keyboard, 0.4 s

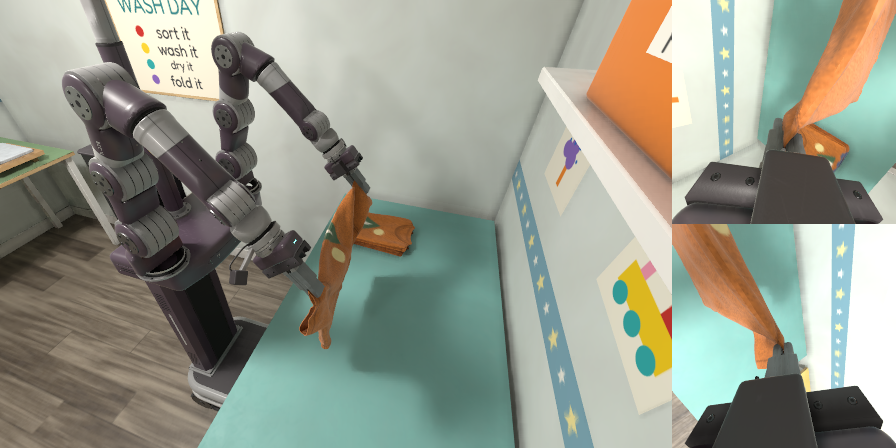R -42 477 392, 61 76 -21, 72 -65 -24, 3. L 80 486 768, 61 76 -21, -73 65 23, 7. Base. Camera 1662, 0 63 78, 100 0 0

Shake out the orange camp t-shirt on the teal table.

R> d5 f5 s9 x3 L> d5 f2 s9 x6 B 46 -38 0.4
